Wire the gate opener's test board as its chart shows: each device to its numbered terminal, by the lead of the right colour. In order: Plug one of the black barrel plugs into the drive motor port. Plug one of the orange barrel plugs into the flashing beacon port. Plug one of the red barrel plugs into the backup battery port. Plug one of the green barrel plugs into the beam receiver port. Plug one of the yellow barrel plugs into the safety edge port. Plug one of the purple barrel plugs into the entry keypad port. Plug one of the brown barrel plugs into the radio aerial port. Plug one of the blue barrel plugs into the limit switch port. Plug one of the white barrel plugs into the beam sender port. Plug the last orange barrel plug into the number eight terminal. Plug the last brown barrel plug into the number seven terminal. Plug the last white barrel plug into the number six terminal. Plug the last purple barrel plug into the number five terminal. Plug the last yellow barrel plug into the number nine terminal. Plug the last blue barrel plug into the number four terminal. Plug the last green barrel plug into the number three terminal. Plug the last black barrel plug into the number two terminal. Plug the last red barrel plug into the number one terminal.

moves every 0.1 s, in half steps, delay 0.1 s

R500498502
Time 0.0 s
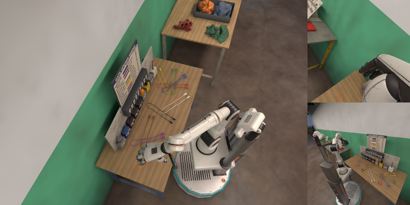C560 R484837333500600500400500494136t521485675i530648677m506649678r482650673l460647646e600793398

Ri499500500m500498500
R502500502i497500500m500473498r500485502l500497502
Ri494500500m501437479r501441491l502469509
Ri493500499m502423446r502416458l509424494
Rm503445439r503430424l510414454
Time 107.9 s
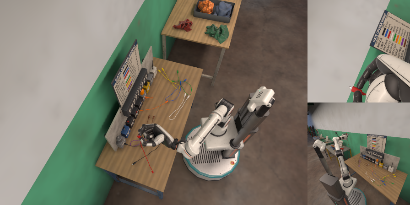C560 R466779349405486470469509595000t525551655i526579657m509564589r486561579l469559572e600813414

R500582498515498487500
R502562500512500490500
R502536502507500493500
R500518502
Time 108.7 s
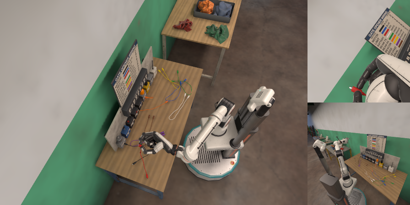C560 R465800346405500468468500595000t525551655i526579657m509564589r486561579l469559572e602813415

hold
R503498505
R502498509i501494497
hold
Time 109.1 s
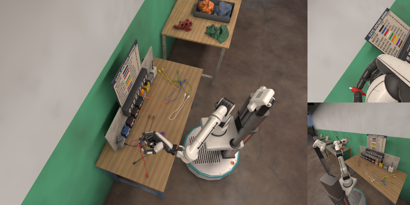C560 R465801346405500468468500595000t525551655i526579656m510564588r486561579l469559572e602813415

hold
hold
R498496518500502500500
R494494540500506500500
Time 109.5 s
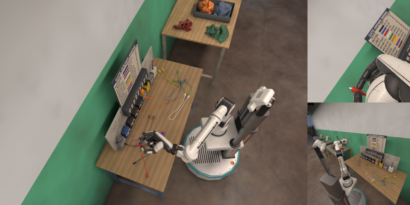C560 R465800347405500468468500595000t525551655i526579656m510564588r486561579l469559572e602812416

R489496565500508500500
R485500587500512498500
R480504608499516494500
R480508618498518491500t501506498i501493496m500500501
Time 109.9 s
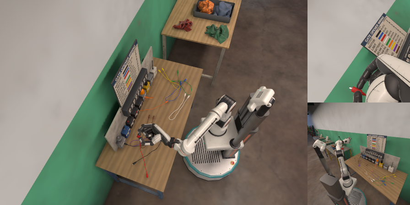C560 R461800363403501475475500597000t525551655i526579656m510564588r486561579l469559572e604811420

R481520623496518487500t501507497i502492495
R484534621493518482500t501508497i502491495
R489552614493518476500t501510496i502490494
R493570607491516472500t501511496i502489494
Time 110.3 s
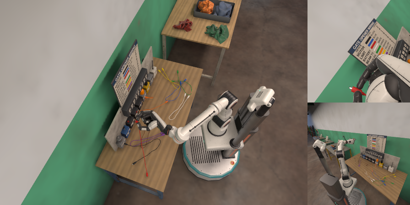C560 R457807390401511487488506599000t525551655i526579656m509564589r486561579l469559572e607810426

R495580597490514469500i502489493
R496590591488514467500
R497598577488512467500i502488493
R498606563490510467500
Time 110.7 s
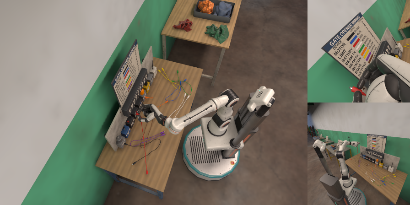C560 R456827411405532494499515599000t525551655i526579656m509564589r486561579l469559572e610810430

R498616551491508465500
R498618538492506468500
R500624533496506469500
R500624531500506471500
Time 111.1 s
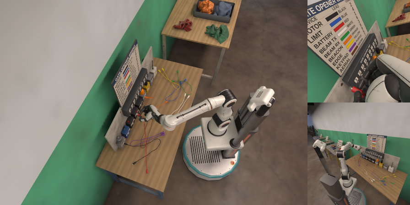C560 R455854421415553496508521597000t525551655i526579657m509564589r486561579l469559572e606810429

R500624531504506472500
R498618528505506475500t501510496i502489494
R500616529507506477500t501511495i502488493
R500620531509506477500t501509496i502490494
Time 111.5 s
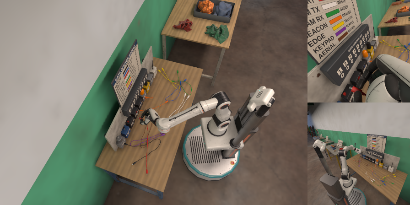C560 R455883428427569501516516597000t525551655i526579657m509564589r486561579l469559572e597812427

R498622530509506477500t501508497i502491495
R498624528507506477500t501509496i502490494
R496624528507504477500t501510496i502489493
R495618525506504481500t501511496i502488493
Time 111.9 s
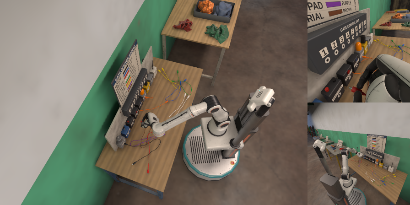C560 R455912434441580508522507597000t525551655i526579657m509564589r486561579l469559572e582817423

R485614524506506483500
R473604521505506487500
R464584519502504492500
R460558516500504498500
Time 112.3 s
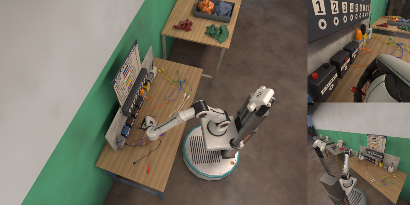C560 R451937440452587514527500596000t525551655i526579657m509564589r486561579l469559572e564828420

R467536512
R478520508
R489506504500500502500
Rt501509496i502490494
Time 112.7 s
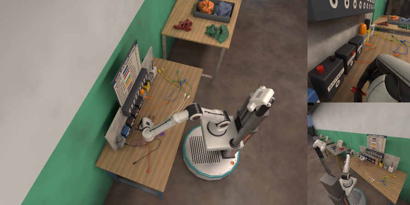C560 R444945442453587514528499596000t525551655i526579657m509564589r486561579l469559572e555836419

Rt501505498i501493496m500500499
Rt501504498i501494496
hold
hold
